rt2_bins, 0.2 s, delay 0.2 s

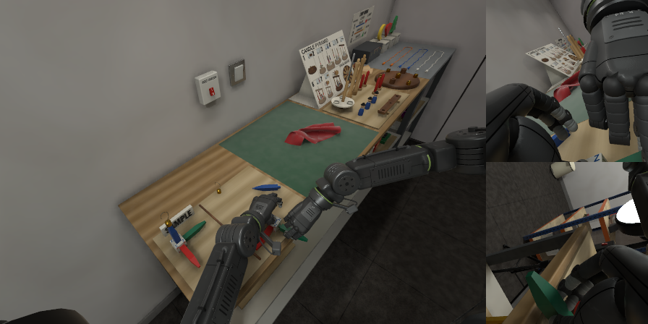R 424 70 880, 34 29 -89, -49 87 10, 10, tips 12 27 104, 20 49 106, 5 50 105, -9 36 47, -18 35 43. L 482 88 910, 21 -45 -87, -62 63 -47, 29, tips 13 -19 104, 20 -61 106, 5 -61 105, -9 -34 55, -18 -33 50. Camera 151 293 1460, 70 -25 -67, -40 -91 -7

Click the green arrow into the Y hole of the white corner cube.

0 130 130 128 128 128 128 255 128 128 128 128 128 128 128 128 128 128 128 128 128 128 128 128 128 128 128 128 128 90 128 129 127 128 128 128 128 128 128 128 128 128 128 128 128
